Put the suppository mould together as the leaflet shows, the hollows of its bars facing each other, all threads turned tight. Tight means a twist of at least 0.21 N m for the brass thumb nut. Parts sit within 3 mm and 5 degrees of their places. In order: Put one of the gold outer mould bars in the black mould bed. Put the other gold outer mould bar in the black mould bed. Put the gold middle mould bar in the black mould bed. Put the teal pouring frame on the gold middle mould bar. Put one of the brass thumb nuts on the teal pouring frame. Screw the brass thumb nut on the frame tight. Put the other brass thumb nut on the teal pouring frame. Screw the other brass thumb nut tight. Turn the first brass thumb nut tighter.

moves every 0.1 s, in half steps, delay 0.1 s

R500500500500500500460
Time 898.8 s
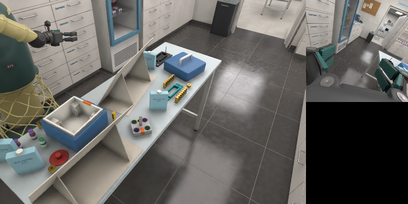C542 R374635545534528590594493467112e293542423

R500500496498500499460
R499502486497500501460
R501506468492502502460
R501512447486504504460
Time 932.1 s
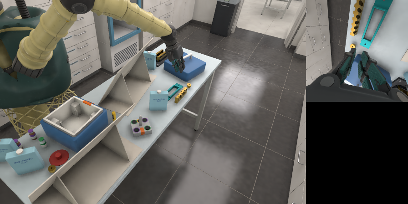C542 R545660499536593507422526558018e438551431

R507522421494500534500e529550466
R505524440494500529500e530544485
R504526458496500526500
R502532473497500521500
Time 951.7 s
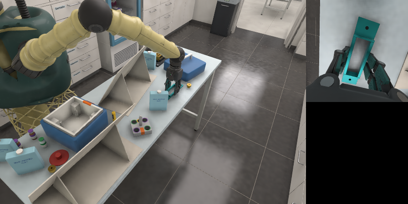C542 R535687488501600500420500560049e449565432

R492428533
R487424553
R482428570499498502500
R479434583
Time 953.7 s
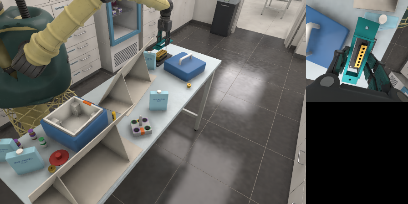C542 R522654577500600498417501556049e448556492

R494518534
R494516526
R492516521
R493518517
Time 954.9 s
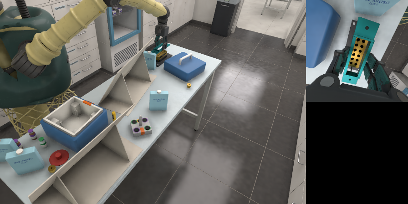C542 R520669588500600499417501556049e451564502

hold
R500500500
hold
hold
hold
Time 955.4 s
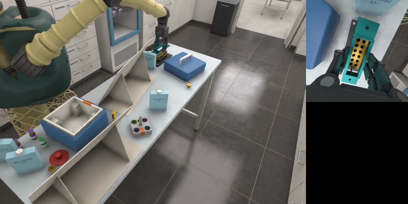C542 R520670588500600499417501556049e451564502

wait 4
R499504502503500499500
R499506502
R500510500
R500512500
R500514500
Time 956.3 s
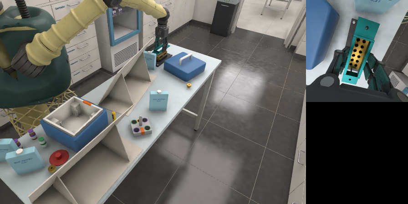C542 R520671588501600500417501556049e452564501

R500516500
R500516500
R500516500
R498512499
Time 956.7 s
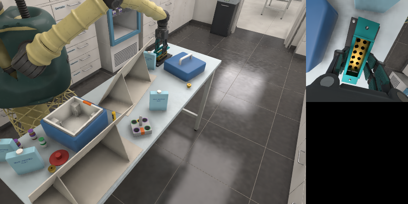C542 R520675588501600500417501556049e452566502

R498508499
hold
R500502500
hold
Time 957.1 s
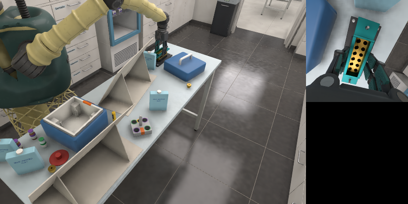C542 R520677588501600500417501556049e453567502

hold
hold
R500502500500500500510
R500502500500500500506
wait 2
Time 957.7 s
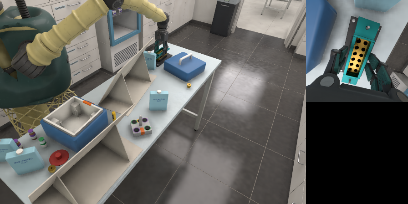C542 R520677588501600500417500556060e453567502

R499494502
R499484502
R500470500501500498500
R501458498
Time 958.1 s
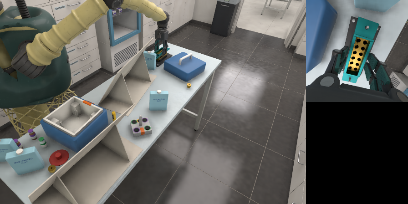C542 R520675588501600500417501556056e453566502

R503452490504498493500
R511450478510494483500
R517452464513490475500
R521462452515488471500e473450433
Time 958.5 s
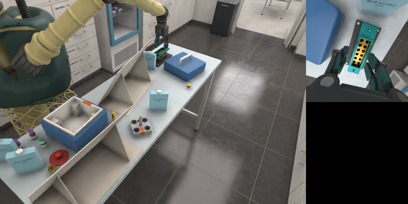C542 R522665585510599506416505554056e448559497

R526474444514486469500e473454428
R530480434510486467500e469456435
R532482426509484466500e465458445
R536484419506484466500e463458453
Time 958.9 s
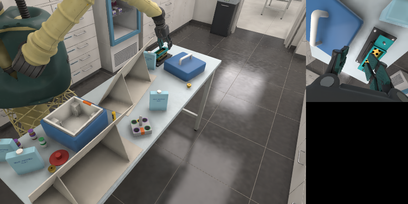C542 R528659572532593517414521545056e442549483

R541490411501484468500e466464463
R543494404496486472500e470470468
R542498402492486479500e482484464
R541502399485486486500e499498451
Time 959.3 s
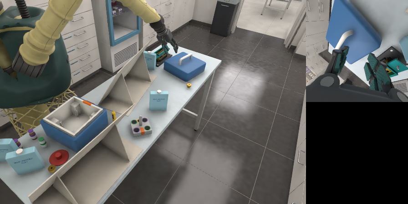C542 R537657552549584522415540535056e435541474

R544508398481486496500
R546512399480486507500
R547518405479486516500
R549520410478486522500
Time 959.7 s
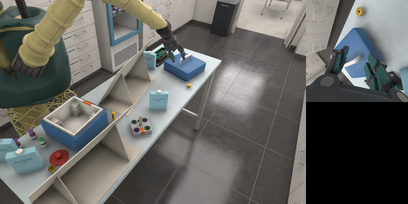C542 R546659530547587516412544519056e439545458

R548522419479486527500
R543524428482486531500
R539528435486486531500
R534530446489488531500
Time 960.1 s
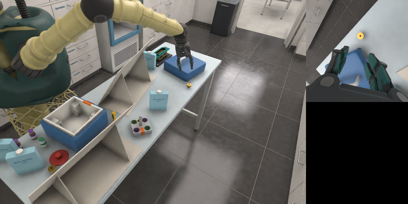C542 R556664513526596507404526504056e450561444

R528532456490490529500
R521532468490490524500e537560508
R512536479493492519500e532552509
R509544485496496514500
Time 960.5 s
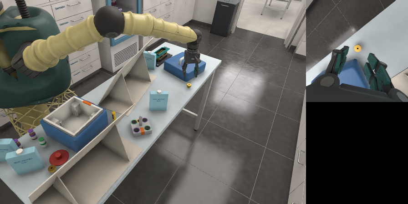C542 R562671504506600502400506495056e460575443

R504542493498498508500
R501532498498498503500
R499518502
R499508502
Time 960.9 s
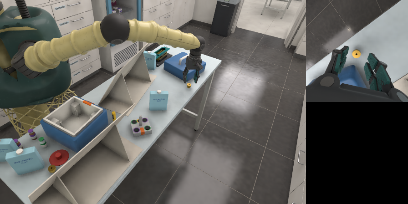C542 R563679503500600500400500493056e464582445

hold
R498502499
hold
R500500500
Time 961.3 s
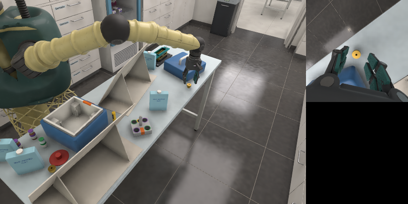C542 R563680503500600500400500493056e464582446

hold
hold
R501504503500500500484
R502510501
R502514501
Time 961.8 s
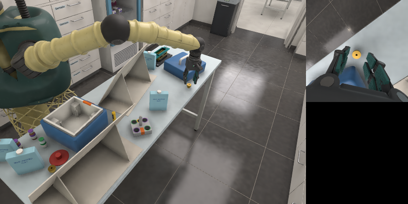C542 R563681503500600500400500493041e464583446

R502516501
R502520501
R500522500
R500520500
